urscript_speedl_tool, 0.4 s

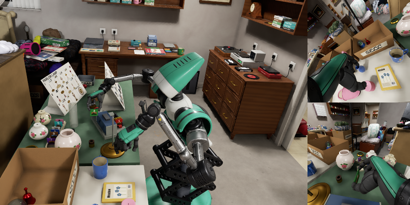R -318 778 1340, 10 78 -62, -92 -16 -35, 29, tips 15 16 124, 15 76 125, 7 45 63, -10 43 55, -22 42 51. L -64 657 807, -1 100 1, 94 0 33, 37, tips 15 -11 124, 15 -83 126, 6 -43 74, -10 -40 66, -21 -39 60. Base. Camera 1701, 4 46 89, 100 -8 0

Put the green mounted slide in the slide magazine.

speedl(in_tool([-0.021, -0.223, -0.062, 0.10, 0.08, -0.18]), a=5) # right
rq_move(218) # right
set_thumb([0.000, 0.000, 0.000]) # right
set_index([0.000, 0.000, 0.000]) # right
set_middle([0.000, 0.000, 0.000]) # right
set_ring([0.000, 0.000, 0.000]) # right
set_little([0.000, 0.000, 0.000]) # right
speedl(in_tool([0.000, 0.000, 0.000, 0.00, 0.00, 0.00]), a=5) # left
rq_move(156) # left
set_thumb([0.000, 0.000, 0.000]) # left
set_index([0.000, 0.000, 0.000]) # left
set_middle([0.000, 0.000, 0.000]) # left
set_ring([0.000, 0.000, 0.000]) # left
set_little([0.000, 0.000, 0.000]) # left
set_base([0.000, 0.000, 0.000])
